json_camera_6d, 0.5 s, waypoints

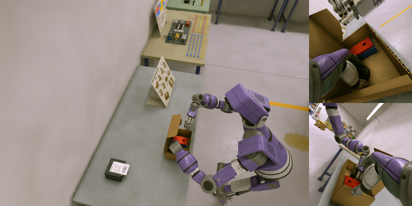R 264 167 1654, -25 92 29, -33 20 -92, 76, tips 15 2 124, 21 92 125, 4 93 125, -13 93 122. L 149 356 1638, -6 70 71, -7 71 -70, 46, tips 14 -17 124, 21 -79 125, 3 -77 125, -13 -72 121. Base. Camera 2202, 2 -71 -71
{"right": {"position": [0.264, 0.167, 1.654], "rotation": [0.911, 0.323, -0.255, -0.330, 0.203, -0.922], "gripper": 0.076, "thumb": [0.015, 0.002, 0.124], "index": [0.021, 0.092, 0.125], "middle": [0.004, 0.093, 0.125], "ring": [-0.013, 0.093, 0.122]}, "left": {"position": [0.149, 0.356, 1.638], "rotation": [0.995, 0.096, -0.010, -0.075, 0.708, -0.702], "gripper": 0.046, "thumb": [0.014, -0.017, 0.124], "index": [0.021, -0.079, 0.125], "middle": [0.003, -0.077, 0.125], "ring": [-0.013, -0.072, 0.121]}, "base": [0.000, 0.000, 0.000]}

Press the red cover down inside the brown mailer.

{"right": {"position": [0.255, 0.182, 1.645], "rotation": [0.814, 0.422, -0.399, -0.530, 0.257, -0.808], "gripper": 0.057, "thumb": [0.015, 0.012, 0.124], "index": [0.021, 0.081, 0.125], "middle": [0.004, 0.082, 0.125], "ring": [-0.013, 0.083, 0.122]}, "left": {"position": [0.150, 0.364, 1.644], "rotation": [0.996, 0.093, -0.012, -0.074, 0.702, -0.708], "gripper": 0.031, "thumb": [0.018, -0.056, 0.111], "index": [0.020, -0.055, 0.120], "middle": [0.004, -0.064, 0.122], "ring": [-0.013, -0.072, 0.121]}, "base": [0.000, 0.000, 0.000]}
